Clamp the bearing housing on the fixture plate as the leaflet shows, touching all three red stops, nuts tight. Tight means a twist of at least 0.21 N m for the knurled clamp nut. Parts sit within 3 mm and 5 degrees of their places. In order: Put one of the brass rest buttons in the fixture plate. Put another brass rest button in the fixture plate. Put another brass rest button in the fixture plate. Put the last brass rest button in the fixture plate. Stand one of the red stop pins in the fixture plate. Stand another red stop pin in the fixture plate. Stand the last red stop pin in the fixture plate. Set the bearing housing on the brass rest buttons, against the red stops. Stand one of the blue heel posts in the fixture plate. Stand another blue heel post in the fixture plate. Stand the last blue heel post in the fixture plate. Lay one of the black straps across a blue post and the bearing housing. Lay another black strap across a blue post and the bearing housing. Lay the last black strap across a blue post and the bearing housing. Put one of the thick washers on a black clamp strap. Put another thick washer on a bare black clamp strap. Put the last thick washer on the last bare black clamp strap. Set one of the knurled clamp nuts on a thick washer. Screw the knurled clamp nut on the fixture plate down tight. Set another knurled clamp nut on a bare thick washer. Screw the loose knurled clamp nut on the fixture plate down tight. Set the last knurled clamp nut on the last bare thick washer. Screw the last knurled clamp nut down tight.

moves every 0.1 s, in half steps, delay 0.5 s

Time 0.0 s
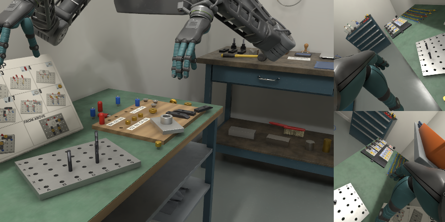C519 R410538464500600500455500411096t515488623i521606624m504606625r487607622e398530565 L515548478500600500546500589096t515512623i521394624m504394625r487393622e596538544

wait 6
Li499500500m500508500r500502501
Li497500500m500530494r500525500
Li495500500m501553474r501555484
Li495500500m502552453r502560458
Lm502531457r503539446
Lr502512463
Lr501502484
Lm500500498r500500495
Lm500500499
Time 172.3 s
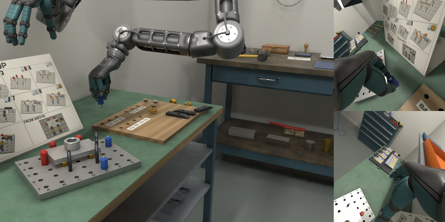C519 R424526462500600500463500407096t515488623i521606624m504606625r487607622e403518562 L446583527500600500566500575004t515467624i515438625m507456563r490458556e552533524

L497496390500490500500e489478476
L498496392500490500500e485480475
L497496390498490501500e481478476
L499498390498490501500
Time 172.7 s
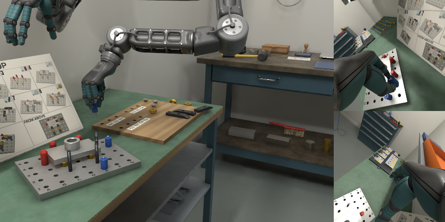C519 R424526462500600500463500407096t515488623i521606624m504606625r487607622e403518562 L445583507500600500562500579004t515467624i515438625m507456563r490458556e552530519

L497502390500490500500
L497512395500490500500
L498532401498492501500
L499550411498492501500
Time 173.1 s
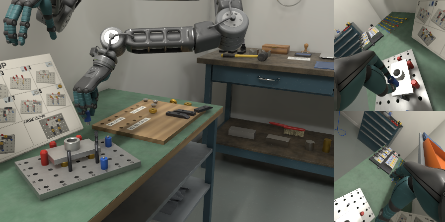C519 R423526462500600500463500407096t515488623i521606624m504606625r487607622e403518562 L444582484500600501556500583004t515467624i515438625m507456563r490458556e550525514

L499568434500492500500
L498576459500492500500
L501568481
L502548493
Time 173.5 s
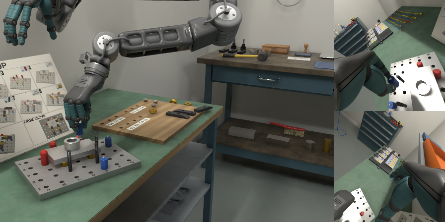C519 R424526462500600500463500407096t515488623i521606624m504606625r487607622e403518561 L443584461500600501550500587004t515467624i515438625m507456563r490458556e544521510

L502524499498500501500
L500510500
hold
hold
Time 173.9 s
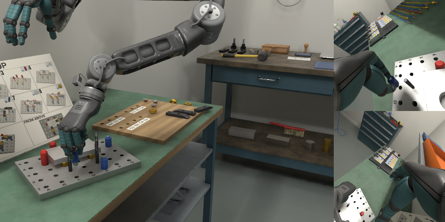C519 R423526462500600500463500407096t515488623i521606624m504606625r487607622e403518561 L443598448500600501545499589004t515467624i515438625m507456563r490458556e532520511

L504498499499500511500e521500494
L510500497499502519500
L512500497500502515500
hold
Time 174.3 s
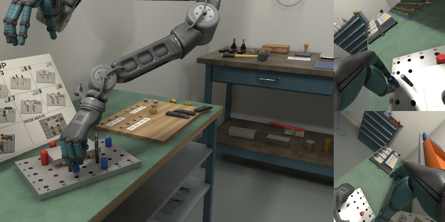C519 R424526462500600500463500407096t515488623i521606624m504606625r487607622e403518561 L443603448500600500545500589004t515467624i515438625m507456563r490458556e528521514

hold
hold
hold
L500504500
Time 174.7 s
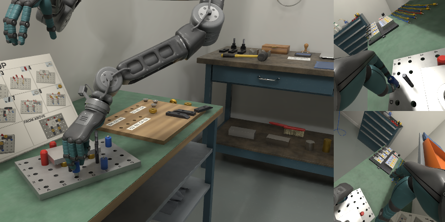C519 R424526462500600500463500407096t515488623i521606624m504606625r487607622e403518562 L444603448492600500546504589004t515467624i515438625m507456563r490458556e531521513

L498506501
L498508501
L500508500
L500508500
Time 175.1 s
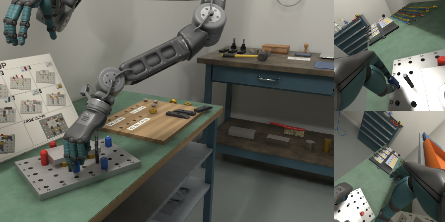C519 R424526462500600500463500407096t515488623i521606624m504606625r487607622e403518562 L444603448491600500546504589004t515467624i515438625m507456563r490458556e533522513

L502510499
L500510500
L500510500
L500508500
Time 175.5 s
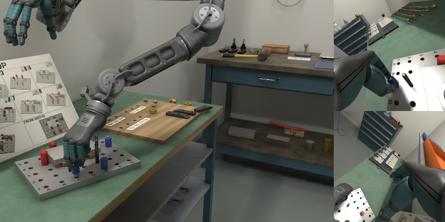C519 R424526462500600500463500407096t515488623i521606624m504606625r487607622e403518562 L444604448491600500546504589004t515467624i515438625m507456563r490458556e532522513

L500508500
hold
L500504500t500488496i502514495m500499499r499499500
hold
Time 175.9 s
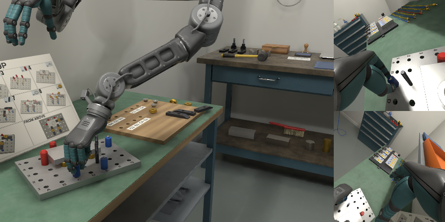C519 R424526462500600500463500407096t515488623i521606624m504606625r487607622e403518562 L444606448491600500546504589004t515467624i515438625m507456563r490458556e531522514

hold
L500502500t501490497i502510497
L500500500t500496499i500503499
L500498500t500501500i500499500
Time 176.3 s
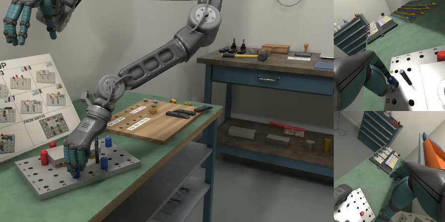C519 R424526462500600500463500407096t515488623i521606624m504606625r487607622e403518562 L444607448491600500546504589004t515467624i515438625m507456563r490458556e529522514

Lt500503500i499497500
L500498500t500505500i500495500
L502496499t501507500i500493500m500499503r501502504
L502482499i500496500m500501505r501503506
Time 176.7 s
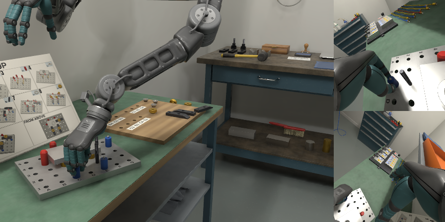C519 R424526462500600500463500407096t515488623i521606624m504606625r487607622e403518562 L444607447491600500546504589005t515467624i516439625m507455562r489457556e529522514

L504464501t500503500m500503508r501503507
L510438507501508502500m499502508r500501506
L523424521500518500500t500504500i500496500m500501504
L541436548500526500500m500500502
L553462576500532500500t500504500m500500502r500500501e615492494
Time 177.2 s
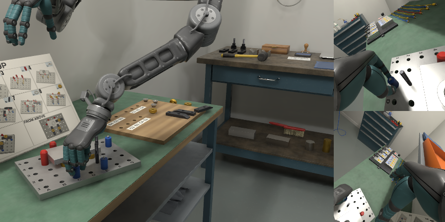C519 R423526462500600500463500407096t515488623i521606624m504606625r487607622e403518562 L444606448491600500546504589015t515474624i515432625m507454564r490458558e531522514

L562486592500534500500e615490502
L563494594498534501500i500499500e605488509
L563498594498534501500e598484513
L563500596500536500500
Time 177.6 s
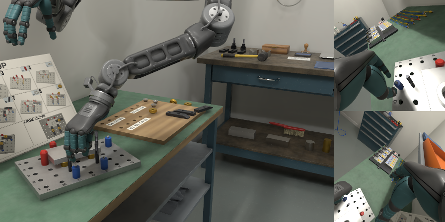C519 R423526462500600500463500407096t515488623i521606624m504606625r487607622e403518562 L446595449490600500551505586017t515476624i515430625m506457572r490460565e541521511

L563500596500536500500
L563498594500534500500
L563498594500534500500
L563500594499534498500
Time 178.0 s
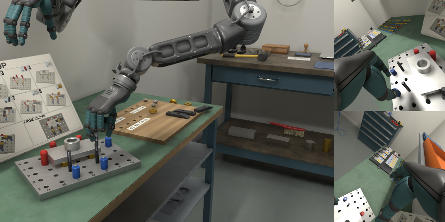C519 R424526462500600500463500407096t515488623i521606624m504606625r487607622e403518562 L458590467490600501569506572022t515480624i515427625m506457573r490460566e564520511

L563498594499534498500
L563498594499534498500e556454515
L563498594500534500500
L562498592500534500500
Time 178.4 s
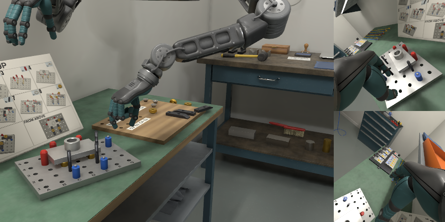C519 R424526462500600500463500407096t515488623i521606624m504606625r487607622e403518561 L472589487491600502585507553023t515480624i515427625m506457574r490460566e582515515

L563498596499534498500
L563498594499534498500
L563498594499534498500
L563498594498534499500
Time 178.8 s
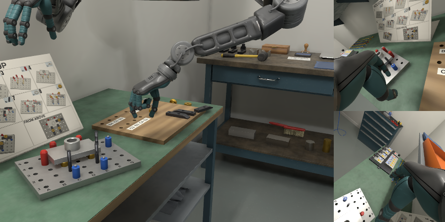C519 R424526462500600500463500407096t515488623i521606624m504606625r487607622e403518562 L485589507492600503595507530023t515480624i515427625m506457574r490460566e596507519

L563498596499534498500
L563498596499534498500
L563498594499534496500
L563498596499534496500
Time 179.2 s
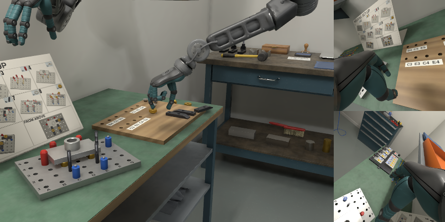C519 R424526462500600500463500407096t515488623i521606624m504606625r487607622e403518562 L499588526493600503600507506023t515480624i515427625m506457574r490460566e606498523

L563498594498534499500
L565498594498534499500
L565498596499534496500
L563498596499536496500
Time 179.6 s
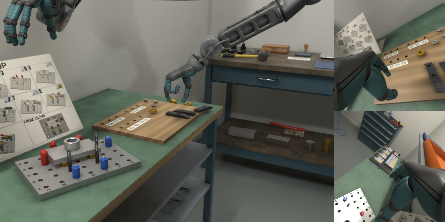C519 R424526462500600500463500407096t515488623i521606624m504606625r487607622e403518562 L514587548495600503598505479023t515480624i515427625m506457574r490460566e614489530

L563504596499536496500
L560514591499534496500
L544544566499530496500
L526570538499524498500e473560479
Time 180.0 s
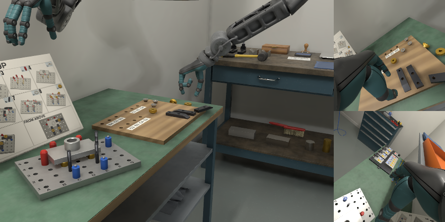C519 R424526462500600500463500407096t515488623i521606624m504606625r487607622e403518562 L525587565496600502591504458023t515480624i515427625m506457574r490460566e617485534

L508570514499514498500e470558475
L501550502
L500524500
L500508500500500500500
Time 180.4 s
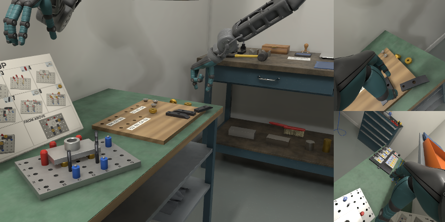C519 R424526462500600500463500407096t515488623i521606624m504606625r487607622e403518562 L539587585499600501578501437023t515480624i515427625m506457574r490460566e620483537

hold
hold
L497512503502500501500
L493524506503500503500
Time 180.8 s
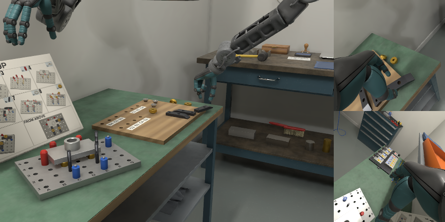C519 R423526462500600500463500407096t515488623i521606624m504606625r487607622e403518561 L542600590500600500570500428023t515480624i515427625m506457574r490460566e615493534

L492534509504502505500
L494536508t500495500i500504500
L497532505
L499524502i500504500
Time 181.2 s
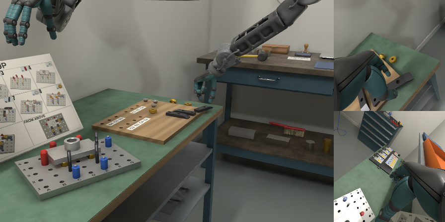C519 R424526462500600500463500407096t515488623i521606624m504606625r487607622e403518562 L542601590500600500570500428023t515480624i515427625m506457574r490460566e614494534

Lt500496500i500504500
Li500504500
Lt500497500i500504500
Lt500496500i500505500
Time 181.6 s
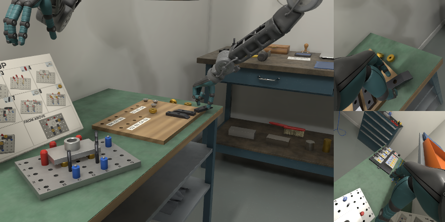C519 R424526462500600500463500407096t515488623i521606624m504606625r487607622e403518562 L540608592497600502569503428020t515478624i515428625m506457574r490460566e611500532

Li500505500
L500502500t500501500i500505500
Lt501490497i501511497r500500499
L500502500500500500500t502478493i503521492m500500497r500500497
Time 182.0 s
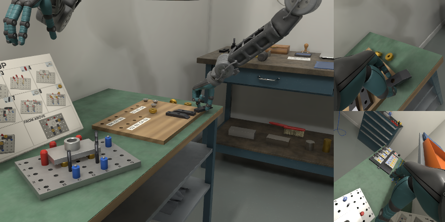C519 R424526462500600500463500407096t515488623i521606624m504606625r487607622e403518562 L540610592498600502569503428013t515473624i515433625m506457574r490460566e610502532

Lt503469488i505529487
Lm500500497r500500497
Lt503469488m500500497r500500497
Lm500500497
Lt505470488i503529487m500500497r500500497
L502498499
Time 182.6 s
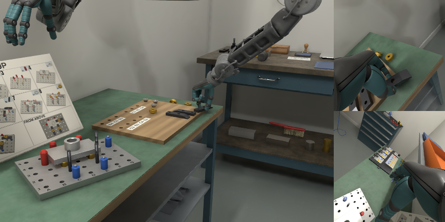C519 R424526462500600500463500407096t515488623i521606624m504606625r487607622e403518562 L540610592497600502569504428009t515471624i515436625m506457573r490460565e610502532

L499482496m500500497r500499497
L491464490500498500500
L475450470500492500500
L458448448500484500500i504528487m500499498r500499499
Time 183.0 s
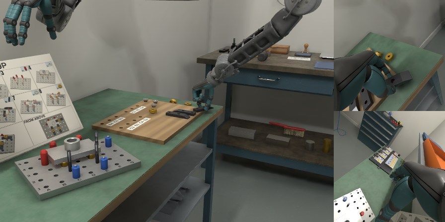C519 R424526462500600500463500407096t515488623i521606624m504606625r487607622e403518562 L540610592497600502569504428008t514470624i518437625m506457568r490460561e610502532

L443460427500476500500
L436478415500472500500
L432488409500472500500t506470487m500499499r500499499
L432490409501472502500
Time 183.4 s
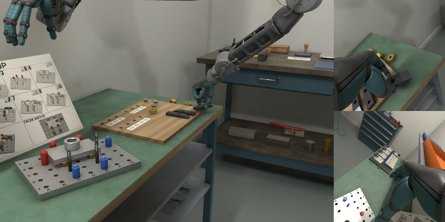C519 R424526462500600500463500407096t515488623i521606624m504606625r487607622e403518562 L540607591497600502569503428008t514470624i516437625m506457566r490459558e611500532

L434490409501472502500
L434490409500472500500
L432490409500474500500
L433490411500472500500
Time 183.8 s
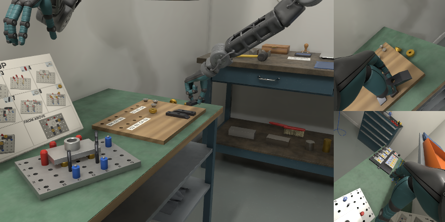C519 R424526462500600500463500407096t515488623i521606624m504606625r487607622e403518562 L529599577498600502580503439009t514470624i517437625m506456564r490458557e612495530

L435490411498472501500e470516475
L435490411498472501500e467516474
L433488407498472501500e466518476
L434488409500472500500e465522481
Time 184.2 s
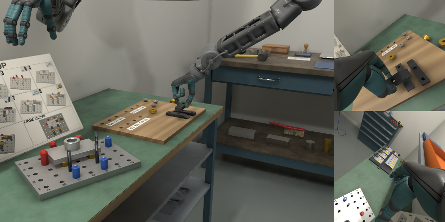C519 R424526462500600500463500407096t515488623i521606624m504606625r487607622e403518562 L515597559497600502590503456009t517470624i517436625m506455563r490457556e608497525

L435490411500474500500
L433490411500474500500
L432488409498472501500
L435488411498472501500t503471488i504529487
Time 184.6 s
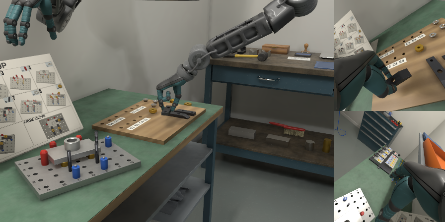C519 R424526462500600500463500407096t515488623i521606624m504606625r487607622e403518562 L501596540497600502597503475009t517470624i516436625m506455563r490457556e601500520

L435490411500472500500
L435490411499472498500
L435488411499472498500
L435488411498472501500e438514479
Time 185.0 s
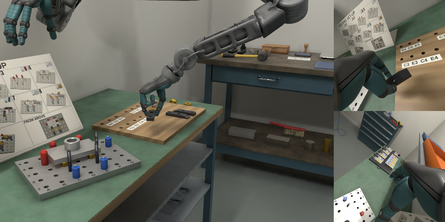C519 R424526462500600500463500407096t515488623i521606624m504606625r487607622e403518561 L486593519498600501600502497009t517470624i516436625m506455563r490457556e591506515

L434488409498472501500
L435490411498474501500
L433490411498474501500
L435490411499472498500
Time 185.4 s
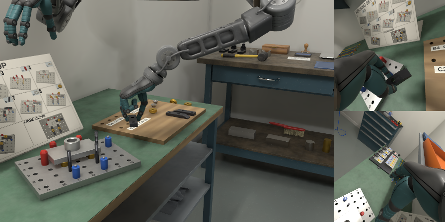C519 R424526462500600500463500407096t515488623i521606624m504606625r487607622e403518561 L473592502498600501599502515009t517470624i516436625m506455563r490457556e582510512

L435488411499472498500
L435490413498472501500
L439500418498474501500
L448510428498478499500e406494500
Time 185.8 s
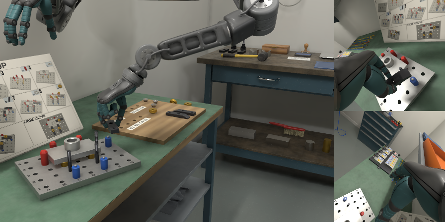C519 R423526462500600500463500407096t515488623i521606624m504606625r487607622e403518562 L458590481498600501593501536009t517470624i516436625m506455563r490457556e564514507

L465524452498486499500e428496504
L485530477e459502508
L498524494
hold
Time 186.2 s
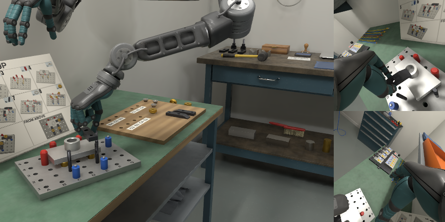C519 R424526462500600500463500407096t515488623i521606624m504606625r487607622e403518561 L446588465499600501585500552009t517470624i516436625m506455563r490457556e550515505

hold
Lt502471488
hold
hold
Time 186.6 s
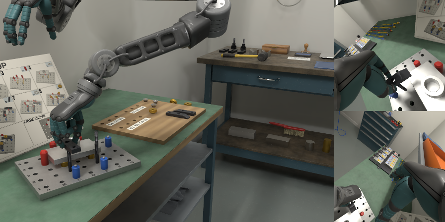C519 R423526462500600500463500407096t515488623i521606624m504606625r487607622e403518561 L438592454500600500579500561009t517470624i516436625m506455563r490457556e535514506

L502500499501502502500
L502504501499506504500
L504508501499506504500
L502510501501504502500
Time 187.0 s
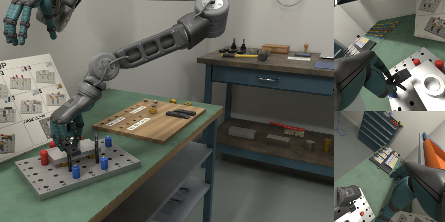C519 R424526462500600500463500407096t515488623i521606624m504606625r487607622e403518562 L438593454500600500579500561009t517470624i516436625m506455563r490457556e534515507

L500510500500502500500
L498510499
L500510500
L500508500
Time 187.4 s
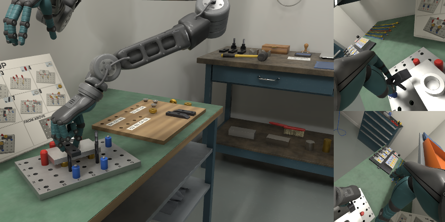C519 R424526462500600500463500407096t515488623i521606624m504606625r487607622e403518562 L438594454498600499580502559009t516470624i516436625m506455563r490457556e535515507

L500508500
L499508498
L499510498
L500510500
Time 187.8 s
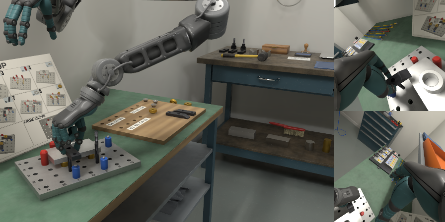C519 R424526462500600500463500407096t515488623i521606624m504606625r487607622e403518562 L438596455498600499582502558009t516470624i516436625m506455563r490457556e534516507

L500510500
L500510500
L500510500
L500508500
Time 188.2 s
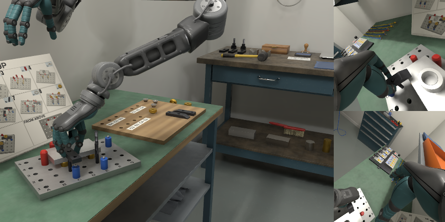C519 R424526462500600500463500407096t515488623i521606624m504606625r487607622e403518562 L438598455498600499582502558009t516470624i516436625m506455563r490457556e533516508

L500508500
L501510498
L500508500
hold
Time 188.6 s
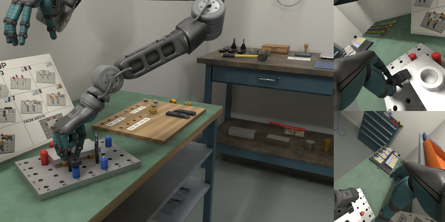C519 R424526462500600500463500407096t515488623i521606624m504606625r487607622e403518562 L438601455498600499582502558009t516470624i516436625m506455563r490457556e532517509

hold
Lt501485496i502516495
L502502501t500501500i500501500
Lt500502500i500498500
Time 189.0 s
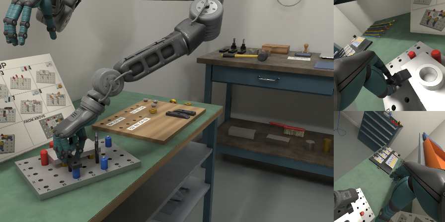C519 R424526462500600500463500407096t515488623i521606624m504606625r487607622e403518562 L438603454498600499582502558009t516470624i516436625m506455563r490457556e531517510

L502500501t500504500i500496500
Lt500507500i500493500m500501503r500501502
L500496500t499506500i499493500m500501507r500501505
L500482500i499497500m500502507r500501506
L500464500500502500500t499501500m500500507r500501506
